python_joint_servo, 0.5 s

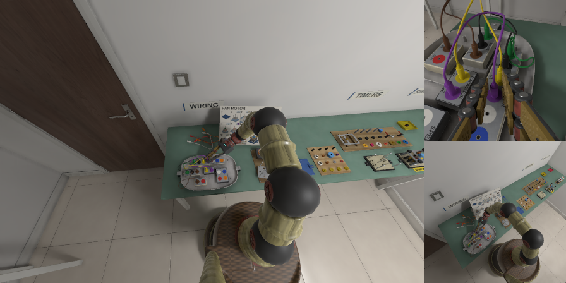R joints 2 26 58 70 54 71 24, 488 199 65, -33 77 -54, 92 40 1, 21. Torso joints 274. Base. Camera 50 190 933, 55 -2 -83, -3 -100 0
arm.servo_j([0.029, 0.453, 1.004, 1.224, 0.937, 1.234, 0.426])
arm.gripper.move(0.021)
torso.move(0.274)
base.move(0.000, 0.000, 0.000)

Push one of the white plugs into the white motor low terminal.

arm.servo_j([0.062, 0.424, 0.982, 1.238, 0.902, 1.268, 0.447])
